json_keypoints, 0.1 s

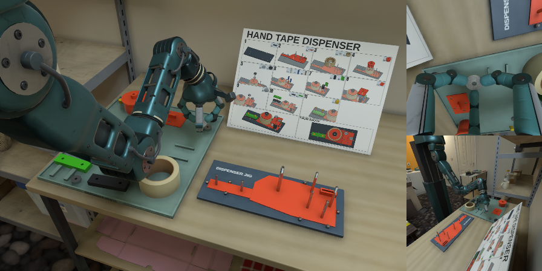R 565 -30 74, 1 0 -100, -74 67 -1, 26, tips 0 -22 136, 18 11 136, -18 10 136. Base. Camera -103 -281 614, 73 27 -63, 33 -94 -1
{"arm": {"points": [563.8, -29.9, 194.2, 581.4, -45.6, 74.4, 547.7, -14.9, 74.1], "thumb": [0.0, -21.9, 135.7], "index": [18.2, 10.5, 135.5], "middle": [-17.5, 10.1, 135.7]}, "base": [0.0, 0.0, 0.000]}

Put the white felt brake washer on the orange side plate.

{"arm": {"points": [543.6, -61.9, 225.4, 553.8, -72.9, 105.3, 532.7, -50.8, 105.4], "thumb": [0.0, -20.4, 134.7], "index": [14.2, 7.5, 133.5], "middle": [-14.1, 8.5, 133.8]}, "base": [-0.1, 0.0, 0.000]}
